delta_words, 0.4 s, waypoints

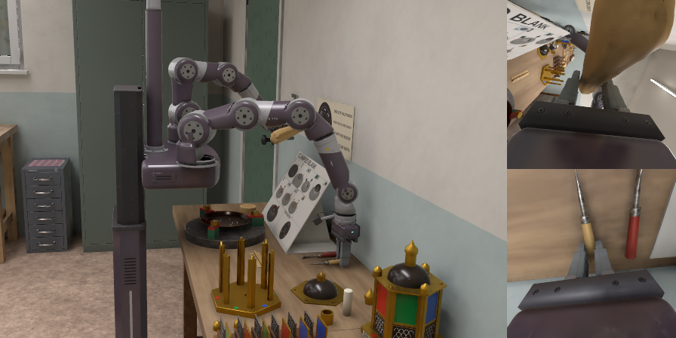R 297 632 1574, 1 100 -1, -25 1 97, 17. L 141 282 1940, 31 2 -95, -1 -100 -2, 43. Base. Camera 1470, 1 22 98, 100 -3 0

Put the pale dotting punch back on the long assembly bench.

R down 3 tipaway 0 close 17 L right 0 tipaway 0 close 10 B500500500
